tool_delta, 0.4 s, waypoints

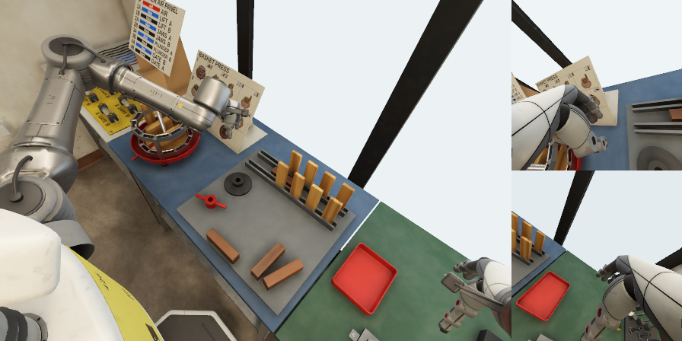R 377 477 111, 0 100 0, 71 0 70, 104, tips 9 -10 133, 25 112 135, 7 113 135, -11 113 131. L -63 571 656, -1 100 0, -21 -1 -98, 35, tips 14 -25 134, 26 -76 136, 7 -76 135, -11 -43 72. Base. Camera 782, 3 77 64, 100 -3 0

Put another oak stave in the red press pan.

R499500500500500500500 L649542523501501546499t500500500i500500500m500500500r500500500 B500500500
